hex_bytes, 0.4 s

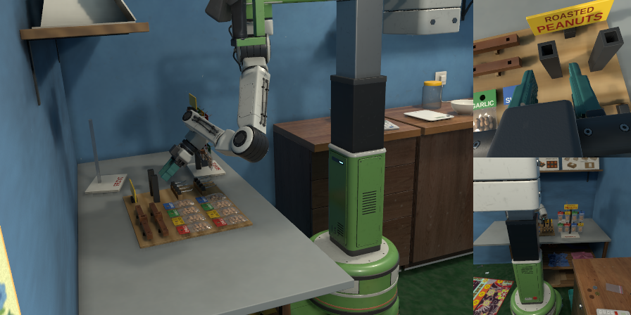R -303 551 1637, -70 67 -25, -32 1 95, 42. Base. Camera 1459, -2 29 96, 100 6 0

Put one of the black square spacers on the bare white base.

7C081C8F08128537D58E6800800800
